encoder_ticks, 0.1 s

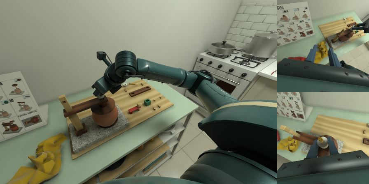R joints 68 45 -59 123 -124 77 41, 495 -100 235, 60 35 -72, 50 -87 0, 30. L joints 67 78 -23 124 -77 85 12, 400 279 390, 57 -41 -71, -58 -81 0, 36. Torso joints 439. Base. Head -32 39. Camera 102 -46 519, 66 -42 -63, -54 -84 0
2827,2561,1376,3449,638,2925,2513,30,2811,2937,1786,3455,1171,3019,2188,36,439,0,0,2048,1680,2488

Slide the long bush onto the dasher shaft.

2825,2561,1375,3449,637,2925,2513,0,2810,2937,1786,3455,1171,3019,2188,36,439,0,0,2048,1680,2488
